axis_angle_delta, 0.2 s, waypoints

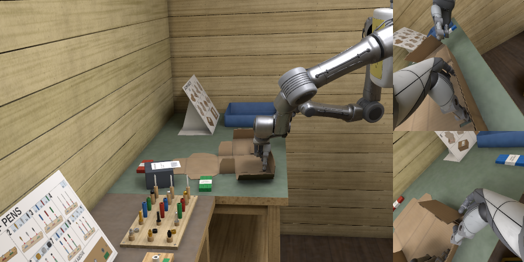R 563 -197 92, 53 61 -59, 46 -79 -41, 22, tips 15 24 122, 18 77 123, 7 47 80, -11 44 71. L 553 -29 14, 1 -1 -100, -14 99 -1, 72, tips 9 10 132, 16 -109 135, 6 -47 80, -11 -43 72. Base. Camera 500 1900 720, 17 -95 -27, -99 -16 -5

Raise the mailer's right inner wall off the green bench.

right position: -0.2 2.1 0.2; rotation: 0.51 0.77 0.38 0.4; gripper: 2.1; thumb: 0.0 0.0 0.0; index: 0.0 -0.2 0.0; middle: 0.0 0.0 0.0; ring: 0.0 0.0 0.0
left position: -0.1 0.3 -0.8; rotation: 0.94 0.35 -0.03 1.0; gripper: 5.7; thumb: 0.1 -0.4 0.1; index: 0.2 1.2 0.2; middle: 0.0 0.0 0.0; ring: 0.0 0.0 0.0
base: 0.0 0.0 0.0
